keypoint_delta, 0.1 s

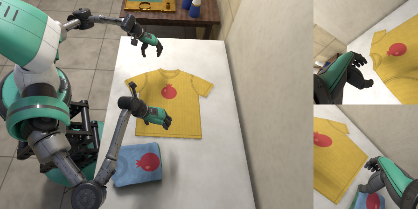R 14 836 434, 0 100 0, 99 1 13, 61, tips 15 10 125, 21 85 126, 4 87 125, -12 86 122, -27 88 110. L -13 825 836, -1 100 0, -99 -1 -13, 58, tips 15 -12 125, 21 -85 126, 4 -86 125, -12 -86 122, -27 -88 109. Camera 974, 2 85 53, 100 -2 0

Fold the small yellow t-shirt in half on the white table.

R493527504503501504495501495t500499500i500500500m500499500r500500500l500501500 L504530498505501503497500494t500500500i500500500m500501500r500500500l500499500
